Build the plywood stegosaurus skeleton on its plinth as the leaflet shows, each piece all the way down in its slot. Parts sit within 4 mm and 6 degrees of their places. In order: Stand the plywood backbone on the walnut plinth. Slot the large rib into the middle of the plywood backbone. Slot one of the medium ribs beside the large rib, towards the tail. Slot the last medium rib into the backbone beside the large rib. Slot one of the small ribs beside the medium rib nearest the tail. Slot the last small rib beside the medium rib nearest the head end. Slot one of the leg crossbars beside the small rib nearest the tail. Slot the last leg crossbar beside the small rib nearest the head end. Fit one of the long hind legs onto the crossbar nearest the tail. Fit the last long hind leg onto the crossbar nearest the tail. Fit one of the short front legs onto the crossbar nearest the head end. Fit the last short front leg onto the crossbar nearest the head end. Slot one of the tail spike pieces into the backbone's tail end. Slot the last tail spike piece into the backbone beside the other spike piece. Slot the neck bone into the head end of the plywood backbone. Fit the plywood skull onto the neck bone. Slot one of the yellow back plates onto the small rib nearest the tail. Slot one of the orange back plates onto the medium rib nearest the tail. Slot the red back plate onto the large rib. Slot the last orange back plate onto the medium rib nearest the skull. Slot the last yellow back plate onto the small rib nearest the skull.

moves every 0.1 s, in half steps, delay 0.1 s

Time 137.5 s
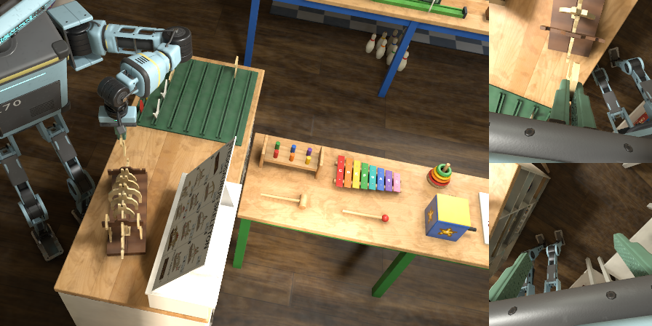C554 R330799414500600499421500439110e259741446 L427828504501600500400501492005e469781564

L463516466500498502500
L480544483
L495568495
L498576500
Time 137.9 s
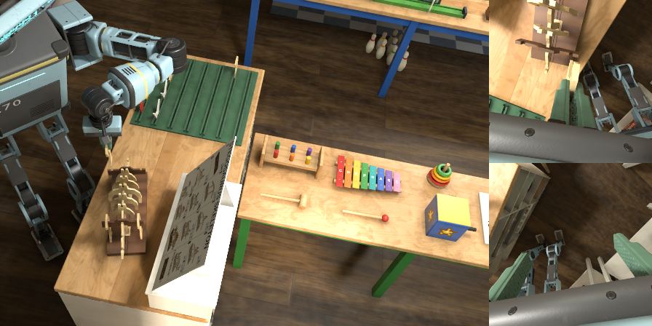C554 R330799415500600499421500439110e259741446 L420834497500600500401500490005e468786557

L500572500
L500558500
L500538502
L500518500
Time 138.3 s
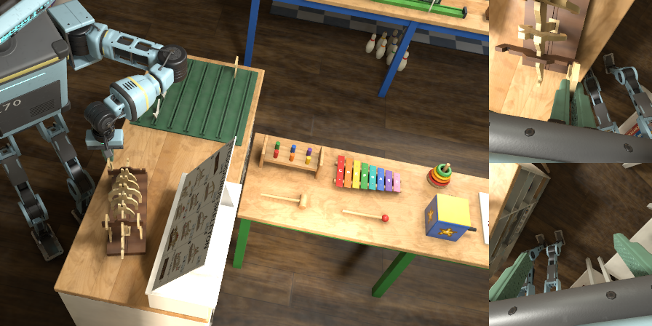C554 R330799415501600499421500439110e259741446 L420848497500600500401500490005e468793557

L500506500
hold
hold
L504504501
L508510501
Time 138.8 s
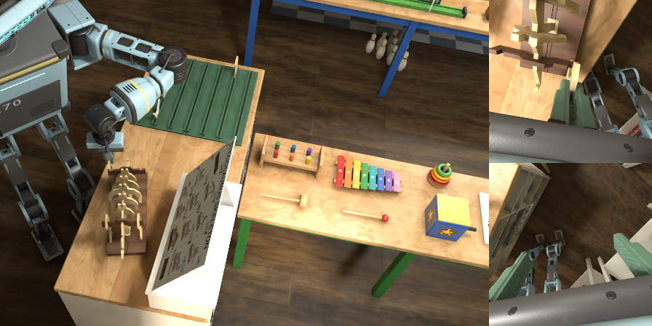C554 R330799415501600499421500439110e259741446 L420850497500600500401500490005e468793557

L506516501e502500502
L502518498
L500516498
L500516500
